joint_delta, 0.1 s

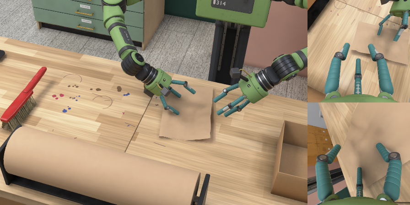R joints 77 46 -97 85 -42 55 -56, 477 -79 29, -15 78 -61, 91 -14 -39, 92. L joints 98 43 -109 93 123 -33 173, 574 63 120, 28 -68 -67, -67 -64 37, 53. Torso joints 695. Camera 1583 138 1021, -71 -21 -67, -30 95 2

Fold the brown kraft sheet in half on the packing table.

R519527463560497404556499 L514480441500526572500498 T499
